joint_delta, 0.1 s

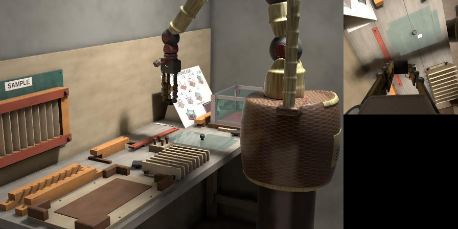R joints 7 11 43 87 1 39 106, 573 -66 1067, 1 1 -100, -91 41 0, 43. Torso joints 391. Base. Camera -380 1958 1556, 41 -88 -25, -91 -42 -1

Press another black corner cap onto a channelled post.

R557495495503489509432491 B500500500
